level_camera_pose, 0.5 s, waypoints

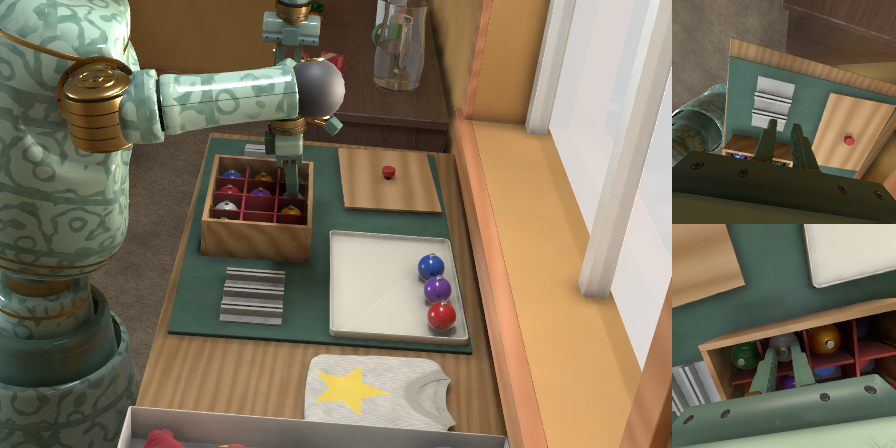R 4 932 1698, 13 99 0, 1 0 -100, 21. L -23 809 1946, 0 100 0, 100 0 1, 20. Base. Camera 1768, 5 51 86, 100 -9 0
R501733674513599500501500400021 L494702737500600500600500501020 B500500500

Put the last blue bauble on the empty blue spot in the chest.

R505723671512599500500500400021
